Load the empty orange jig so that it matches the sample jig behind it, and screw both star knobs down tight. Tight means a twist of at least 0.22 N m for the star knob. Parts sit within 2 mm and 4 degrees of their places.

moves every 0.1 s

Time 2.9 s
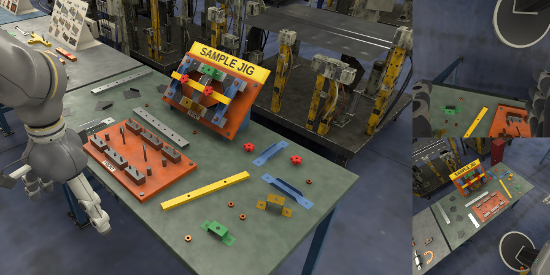C536 R434623362500600500419500558152t500408676i530590678m500590678r470590678e353499370

hold
R500502500
R500509500e500509500
R500517500e499518500
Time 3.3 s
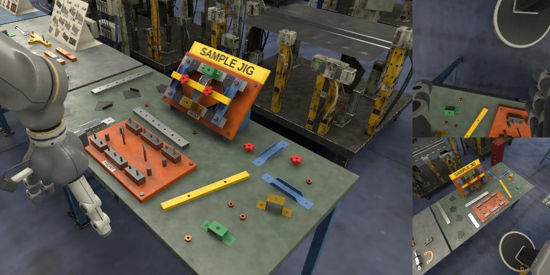C536 R434626362500600500419500558152t500408676i530590678m500590678r470590678e353500370

R500523500e500522500
R500525500e502522500
R500525500e502522500
R500522500e500521500
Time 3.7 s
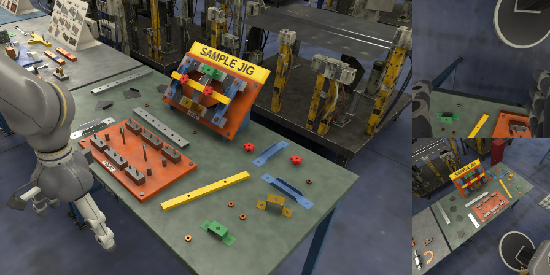C536 R434637362500600500419500558152t500408676i530590678m500590678r470590678e354510370

R500520500e499520500
R499517500e498520500
R500512500e496517500
R500504500
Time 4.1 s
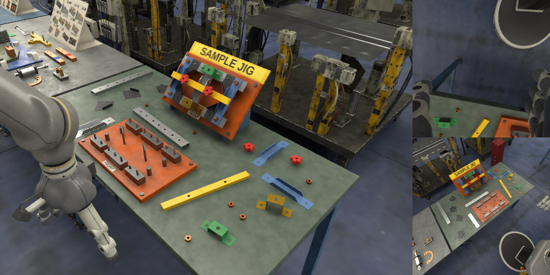C536 R434644362500600500419500558152t500408676i530590678m500590678r470590678e353519370

hold
hold
hold
hold
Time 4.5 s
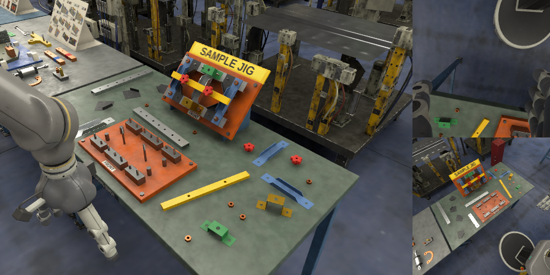C536 R434643362500600500419500558152t500408676i530590678m500590678r470590678e353519370

B502500498
B508500489
B518500475
B529499460
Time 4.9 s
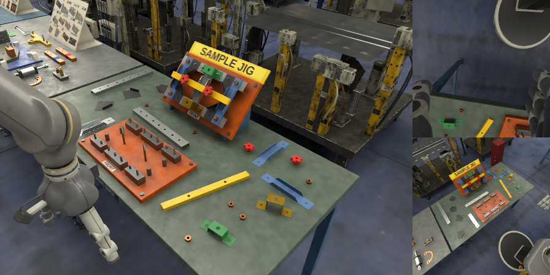C536 R437643359500600500422500562152t500408676i530590678m500590678r470590678e355519372

B539498448
R501500499 B546498439
B551497433
B553496428
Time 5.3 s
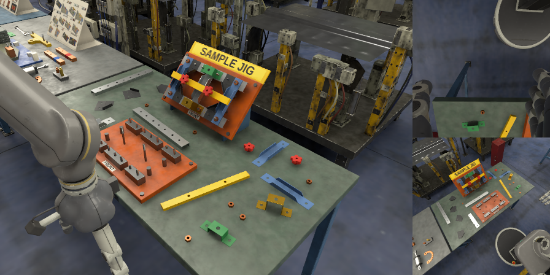C536 R448643350500600500435500576152t500408676i530590678m500590678r470590678e369519377

B553496429
B551497434
B547497440
B540498447
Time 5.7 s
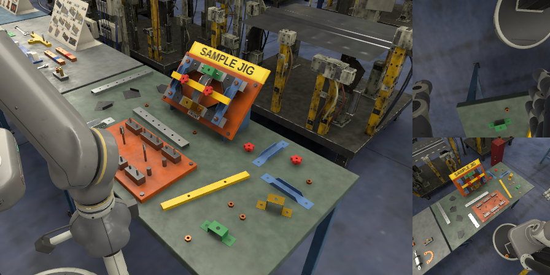C536 R457643339500600500452500588152t500408676i530590678m500590678r470590678e386519381

B532498458
R499500500 B521499472
B510499487
R499500501
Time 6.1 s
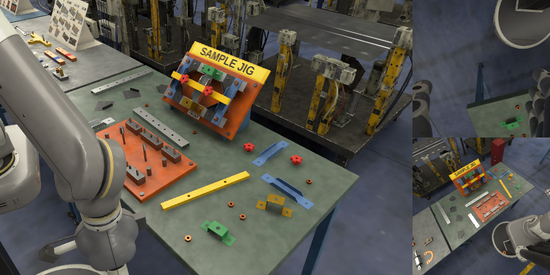C536 R460644334500600500458500591152t500408676i530590678m500590678r470590678e394519382

hold
hold
hold
R500501513500502500500t500505500i500494500m500494500r500494500 B500500500
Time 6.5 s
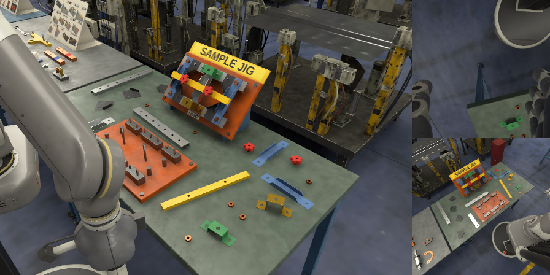C536 R460644335500600500459500591152t500408676i530590678m500590678r470590678e393519382

R499502527500505500500t500512500i500488500m500488500r500488500
R499504542500507500500t500511500i500489500m500489500r500489500
R499507553500509500500t500509499i500490499m500490499r500490499
R499509559500510500500t500507499i500490499m500490499r500490499
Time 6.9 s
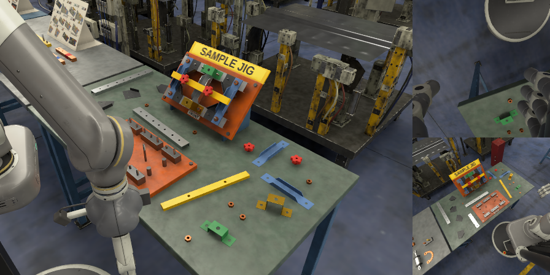C536 R459646355500600500470500595130t500421676i530574678m500574678r470574678e390516388

R499509561501511500500t500507500i500489500m500489500r500489500
R499509561501511500500t500507500i500488500m500488500r500488500
R499509560501510501500t500507500i500488500m500488500r500488500
R499509560501510500500t500508500i500488500m500488500r500488500
